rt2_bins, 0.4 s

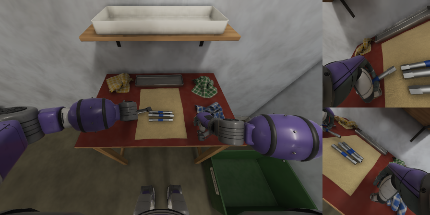R 333 -185 63, 0 0 -100, 99 10 0, 24, tips 15 27 125, 21 66 125, 4 66 125, -13 66 121. L 430 154 28, 0 0 -100, -92 -40 0, 4, tips 18 -33 106, 18 -59 107, 6 -45 64, -10 -42 57. Base. Head 0 54. Camera 98 0 568, 58 0 -81, 0 -100 0

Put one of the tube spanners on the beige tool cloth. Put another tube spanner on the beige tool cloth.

0 128 128 128 128 128 128 191 128 128 128 128 128 128 128 128 128 128 128 128 126 88 129 129 128 97 255 128 128 128 128 128 128 128 128 128 128 128 128 128 128 128 128 128
